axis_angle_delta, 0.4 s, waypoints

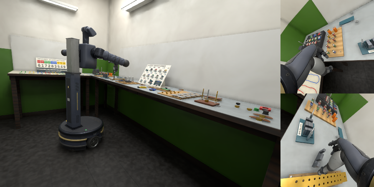R 547 -5 910, 2 2 -100, 65 76 3, 70, tips 15 -11 123, 16 104 124, 7 44 74, -10 40 66, -22 39 59. L 456 396 1027, 0 -1 -100, -99 -14 0, 19, tips 15 -23 124, 15 -71 125, 7 -44 75, -10 -40 66, -22 -39 60. Base. Camera -948 -1437 1025, 83 52 -19, 54 -84 8

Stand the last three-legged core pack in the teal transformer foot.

right position: 0.0 0.3 -3.3; rotation: 0.18 0.64 -0.75 1.1; gripper: 7.1; thumb: 0.0 -0.1 0.0; index: 0.0 0.1 -0.1; middle: 0.0 0.0 0.0; ring: 0.0 0.0 0.0; little: 0.1 0.0 -0.1
left position: 0.0 0.0 0.0; thumb: 0.0 0.0 0.0; index: 0.0 0.0 0.0; middle: 0.0 0.0 0.0; ring: 0.0 0.0 0.0; little: 0.0 0.0 0.0
base: 0.0 0.0 0.0
